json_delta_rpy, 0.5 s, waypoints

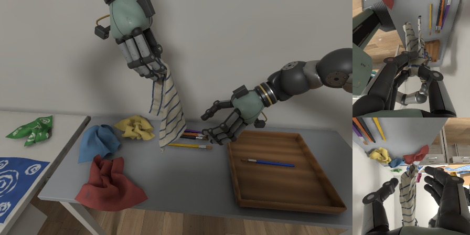R 497 -54 218, -12 79 -60, -99 -15 0, 58, tips 0 -38 145, 23 37 146, 0 37 147, -23 37 147. L 497 86 375, -12 -39 -91, 95 -31 0, 0, tips 0 5 145, 23 6 144, 0 -10 150, -23 4 144. Base. Camera 139 7 552, 75 7 -65, 9 -100 0

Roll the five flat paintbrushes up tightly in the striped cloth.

{"right": {"position": {"x": 3.5, "y": 33.4, "z": 9.8}, "rotation": {"roll": -1.5, "pitch": -0.6, "yaw": -8.4}, "thumb": {"thumb_x": 0.0, "thumb_y": -0.4, "thumb_z": 0.0}, "index": {"index_x": 0.0, "index_y": 0.3, "index_z": 0.0}, "middle": {"middle_x": 0.0, "middle_y": 0.3, "middle_z": 0.0}, "ring": {"ring_x": 0.0, "ring_y": 0.3, "ring_z": 0.0}}, "left": {"position": {"x": -0.4, "y": 0.6, "z": -0.5}, "rotation": {"roll": 0.1, "pitch": -0.4, "yaw": 4.8}, "thumb": {"thumb_x": 0.0, "thumb_y": -11.5, "thumb_z": -6.2}, "index": {"index_x": 0.0, "index_y": 0.3, "index_z": -0.2}, "middle": {"middle_x": 0.0, "middle_y": 15.6, "middle_z": -7.0}, "ring": {"ring_x": 0.0, "ring_y": 0.6, "ring_z": -0.3}}}
